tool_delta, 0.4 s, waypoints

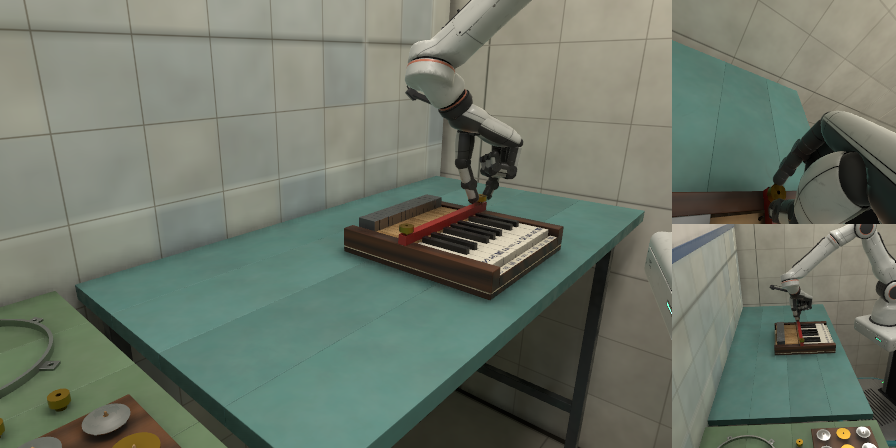R 304 256 978, 4 100 3, 96 -4 28, 7, tips 16 45 177, 26 84 178, 10 63 98, -14 59 89, -30 58 80. Base. Camera 350, 0 31 95, 100 1 0

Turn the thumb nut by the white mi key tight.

R500500500500500500505t508496500i495505500m500500499r500500500l500500500 B500500500
